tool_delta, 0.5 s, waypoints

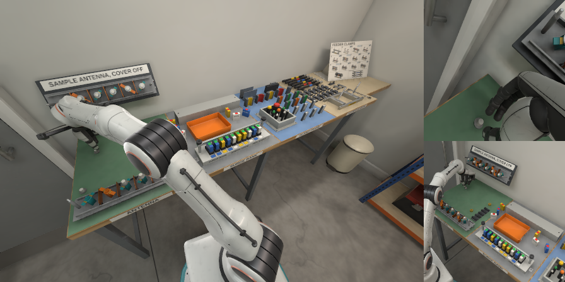R -574 552 525, -2 100 3, -69 -4 73, 21, tips 21 45 177, 34 87 178, 9 87 178, -14 57 94, -31 56 84. Base. Camera 611, 0 71 70, 100 0 0

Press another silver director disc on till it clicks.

R501502514497500500501m500500500r500500500l500500500 B500500500
